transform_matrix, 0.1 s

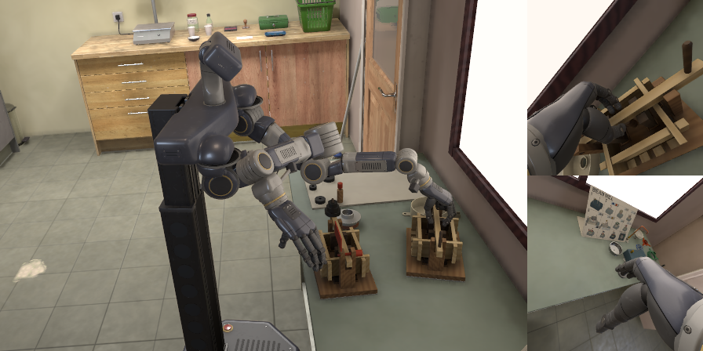R 322 -441 1150, 0 0 -100, 85 -53 0, 96, tips 15 -12 123, 21 106 124, 4 106 125, -13 107 122, -28 104 102. L 731 52 923, 0 1 -100, -99 13 0, 26, tips 15 -26 124, 24 -67 125, 7 -67 125, -10 -40 65, -21 -39 59. Base. Camera 419 -1439 1908, -15 87 -48, 99 14 -7
right matrix: 0.530 0.848 0.003 0.322 0.848 -0.530 0.000 -0.441 0.002 0.003 -1.000 1.150; gripper: 0.096; thumb: 0.015 -0.012 0.123; index: 0.021 0.106 0.124; middle: 0.004 0.106 0.125; ring: -0.013 0.107 0.122; little: -0.028 0.104 0.102
left matrix: -0.131 -0.991 0.002 0.731 -0.991 0.131 0.005 0.052 -0.006 -0.001 -1.000 0.923; gripper: 0.026; thumb: 0.015 -0.026 0.124; index: 0.024 -0.067 0.125; middle: 0.007 -0.067 0.125; ring: -0.010 -0.040 0.065; little: -0.021 -0.039 0.059
base: 0.000 0.000 0.000

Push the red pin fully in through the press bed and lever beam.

right matrix: 0.530 0.848 0.004 0.322 0.848 -0.530 -0.001 -0.441 0.002 0.004 -1.000 1.150
left matrix: -0.132 -0.991 0.003 0.723 -0.991 0.132 0.005 0.057 -0.006 -0.002 -1.000 0.940; index: 0.024 -0.066 0.125; middle: 0.007 -0.068 0.125; little: -0.021 -0.039 0.060
